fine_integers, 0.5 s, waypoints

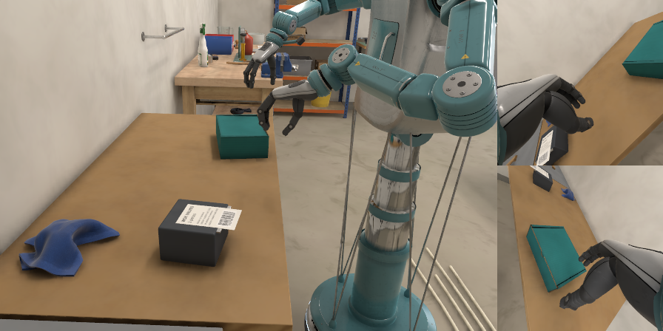R 416 -275 1043, 1 0 -100, 82 57 0, 83, tips 15 -2 124, 21 96 126, 4 96 126. L 409 181 1028, 25 -6 -97, -94 21 -26, 33, tips 15 -23 124, 21 -71 125, 4 -71 125. Base. Camera 519 1121 1331, -4 -92 -40, -100 4 2
41604,-27497,104257,14491,27808,18,8312,1475,-234,12420,2105,9600,12553,363,9556,12550,40911,18128,102777,-18572,23108,-3018,3307,1517,-2276,12413,2090,-7069,12520,395,-7097,12507,0,0,0

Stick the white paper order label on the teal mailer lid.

41612,-27482,104267,14492,27809,2,8324,1488,-147,12426,2097,9530,12551,368,9538,12549,40911,18176,102733,-18573,23112,-3029,3348,1532,-2241,12390,2085,-7139,12495,425,-7086,12486,-1581,15450,-809
